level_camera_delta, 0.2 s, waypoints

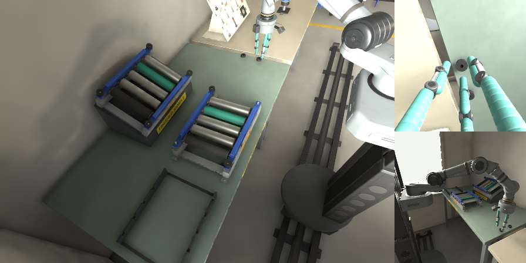R 295 745 1086, 1 100 0, 0 0 -100, 41. Base. Camera 799, -8 80 60, 100 10 0

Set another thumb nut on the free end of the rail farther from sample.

R495513502500500500500 B500500500
